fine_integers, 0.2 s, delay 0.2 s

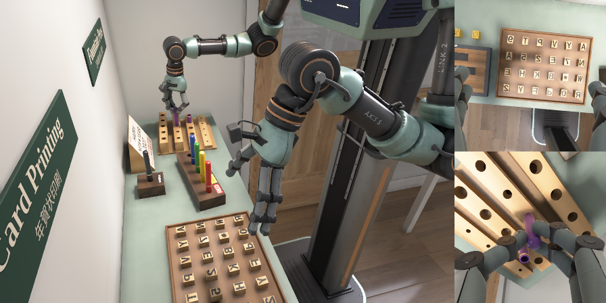R 428 -416 118, 5 -8 -100, 72 -69 9, 3, tips 0 -11 144, 12 10 145, -12 8 146. L 402 265 269, 37 0 -93, 0 -100 0, 126, tips 0 75 145, 12 -74 147, -12 -74 147. Base. Camera 546 626 625, -25 -79 -56, -96 30 0
42772,-41576,11826,28005,11996,275,255,0,-1060,14408,1151,962,14546,-1152,848,14575,40184,26529,26860,30821,-31,5939,12610,0,7514,14545,1152,-7408,14653,-1151,-7408,14653,0,0,0

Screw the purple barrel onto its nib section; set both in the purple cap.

43102,-41496,11380,30322,-3013,-460,0,0,480,13673,1152,-277,14007,-1152,-537,13996,40259,26484,26846,30829,-34,5940,12610,0,7516,14543,1152,-7410,14652,-1151,-7410,14652,4,-5,-1
